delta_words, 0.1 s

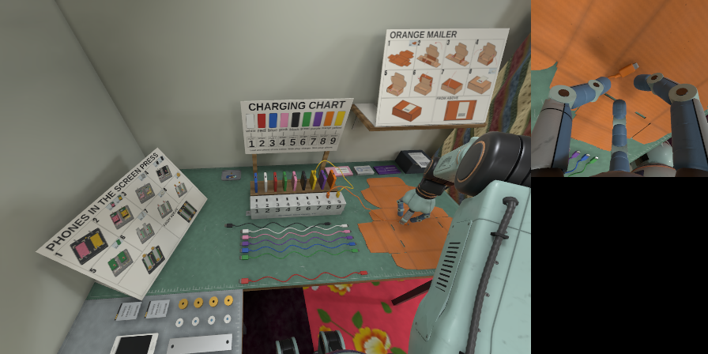R 556 646 416, 6 100 -1, 22 -3 -98, 30, tips 0 -21 148, 24 14 147, -18 10 147. Base. Camera 695, 0 71 71, 100 0 0

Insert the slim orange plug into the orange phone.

R right 0 close 3t500505499i504502500m503499500
